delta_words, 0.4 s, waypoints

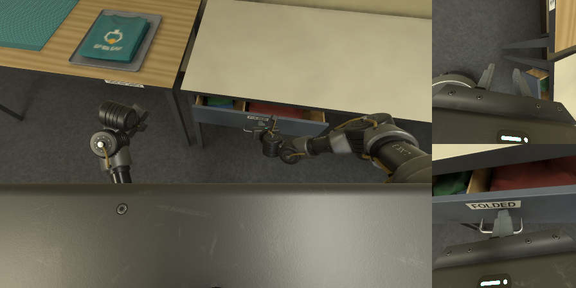R 216 779 455, 0 59 81, 100 -2 2, 0. L -287 628 368, -7 91 42, 58 -30 75, 40. Base. Head 0 66. Camera 867, 0 91 41, 100 0 0

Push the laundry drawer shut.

R right 2 down 1 away 9 tipaway 1 cw 1 tipleft 1 L right 0 E501500
